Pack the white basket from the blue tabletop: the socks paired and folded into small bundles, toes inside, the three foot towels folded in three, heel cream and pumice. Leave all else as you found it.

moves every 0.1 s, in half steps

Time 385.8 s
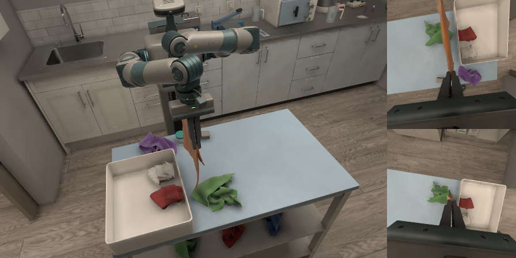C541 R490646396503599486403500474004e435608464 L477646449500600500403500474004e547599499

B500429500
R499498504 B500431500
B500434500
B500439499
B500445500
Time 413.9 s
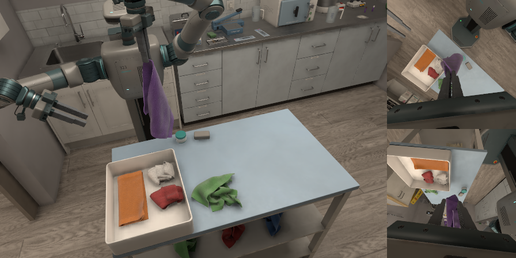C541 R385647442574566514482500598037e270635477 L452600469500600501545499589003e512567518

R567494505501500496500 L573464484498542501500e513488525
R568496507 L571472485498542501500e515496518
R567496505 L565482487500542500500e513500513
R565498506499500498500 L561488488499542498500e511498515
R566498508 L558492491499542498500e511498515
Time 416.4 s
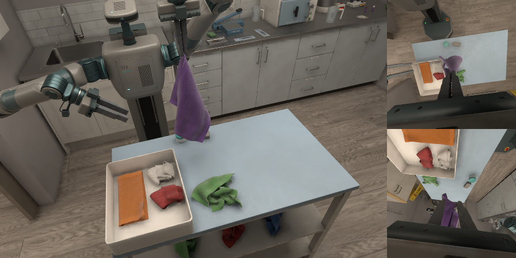C541 R426647446576564514482500598037e298630457 L487594462501600501596499527003e523565529

B500536500
L511500507499500503500 B500545501
B500552501
B500558500
B500563500
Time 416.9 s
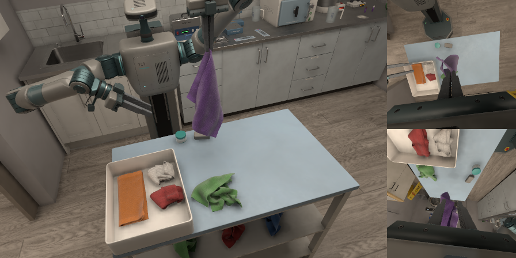C541 R450647452575564514481500598037e321630463 L511594468500600501596500527003e547565536

B500568500
B500570501
B500572501
B500572501
B500570500
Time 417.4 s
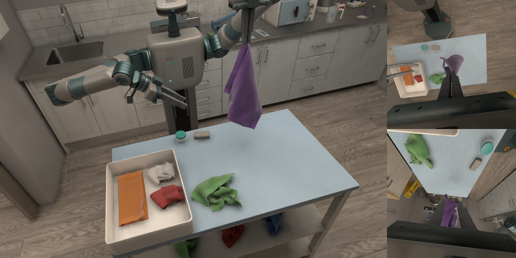C541 R486647462575564514481500598037e357630473 L547594478500600501596500527003e582565546

B500567500
B500562500
B500557500
B500550501
B500543501
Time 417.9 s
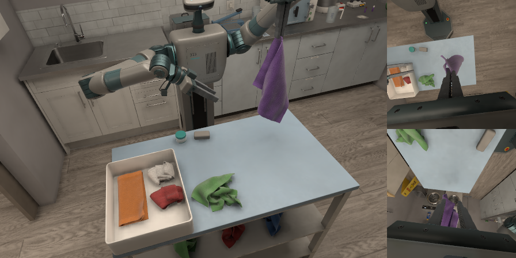C541 R517647471575564514481500598037e387630481 L578594487499600500596501527003e613565554

B500535500
B500526500
B500516500
hold
hold
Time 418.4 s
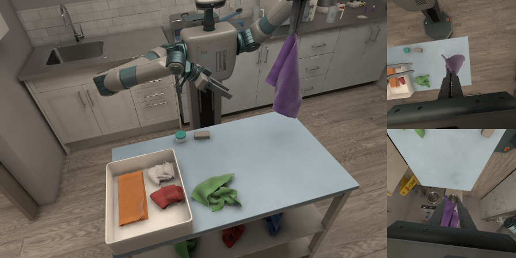C541 R529647474575565514481500598037e399630484 L590594490499600500596501527003e624565557

hold
hold
hold
hold
hold
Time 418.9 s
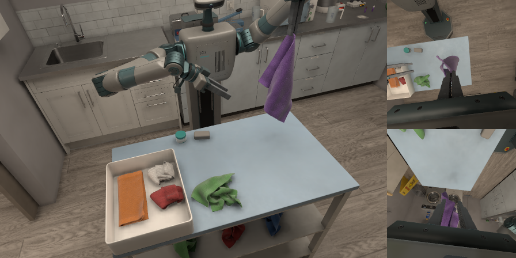C541 R528647474575564514481500598037e399630484 L589594490500600501596500527003e624565557

hold
hold
hold
hold
hold
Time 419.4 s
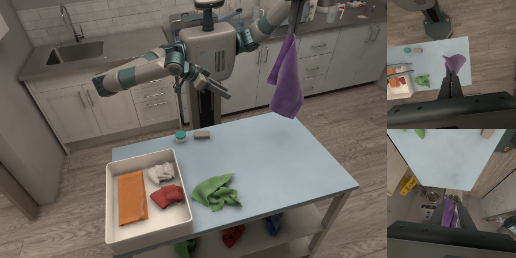C541 R528647474575564514481500598037e399630484 L589594490500600501596500527003e624565557

hold
hold
hold
hold
hold
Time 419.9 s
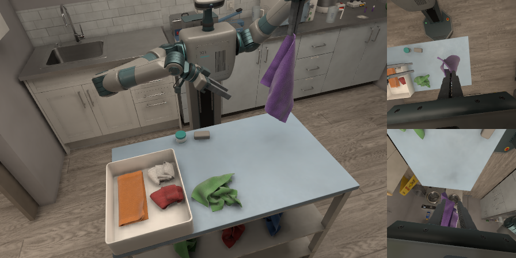C541 R528647474575564514481500598037e399630484 L589594490500600501596500527003e624565557

hold
hold
hold
hold
hold
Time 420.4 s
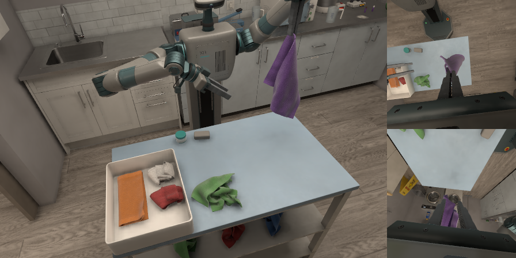C541 R528647474575564514481500598037e399630484 L589594490500600501596500527003e624565557

hold
hold
hold
hold
hold
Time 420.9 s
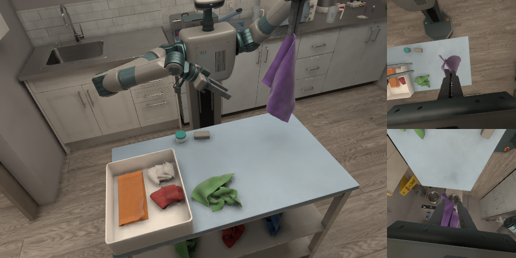C541 R528647474575564514481500598037e399630484 L589594490500600501596500527003e624565557

hold
hold
hold
hold
hold
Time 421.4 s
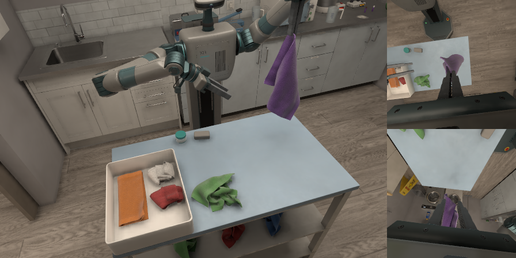C541 R528647474575564514481500598037e399630484 L589594490500600501596500527003e624565557

hold
hold
hold
hold
hold
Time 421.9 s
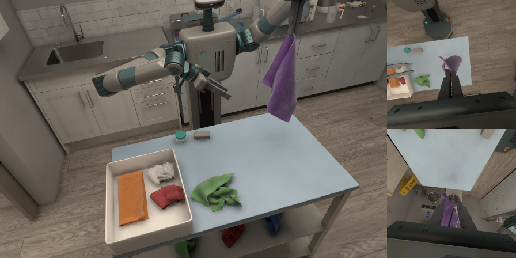C541 R528647474575564514481500598037e399630484 L589594490500600501596500527003e624565557

hold
hold
hold
hold
hold
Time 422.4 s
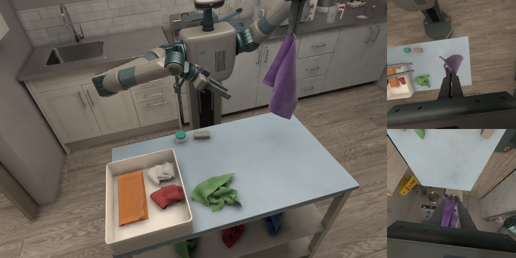C541 R528647474575564514481500598037e399630484 L589594490500600501596500527003e624565557

hold
hold
hold
hold
hold
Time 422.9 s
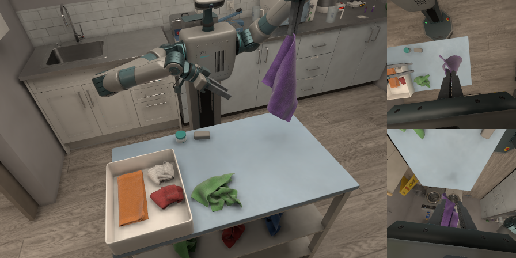C541 R528647474575564514481500598037e399630484 L589594490500600501596500527003e624565557

hold
hold
hold
hold
hold
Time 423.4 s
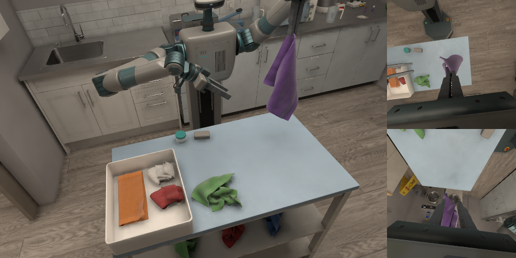C541 R528647474575564514481500598037e399630484 L589594490500600501596500527003e624565557

hold
hold
hold
hold
hold
